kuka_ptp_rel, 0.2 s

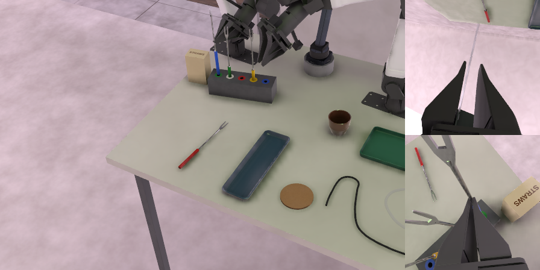R joints 71 -36 135 75 141 -94, 255 -227 193, 75 -20 -62, -29 -96 -4, 3. L joints 69 -5 109 26 127 30, 282 -36 196, 79 -35 -51, 38 92 -5, 18. Camera 1424 738 1188, -54 -50 -68, -61 79 -10

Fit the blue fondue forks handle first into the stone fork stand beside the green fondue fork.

R: PTP_REL {A1 0.00, A2 1.95, A3 0.00, A4 0.00, A5 0.00, A6 0.01}
R: GRIP(0.0)
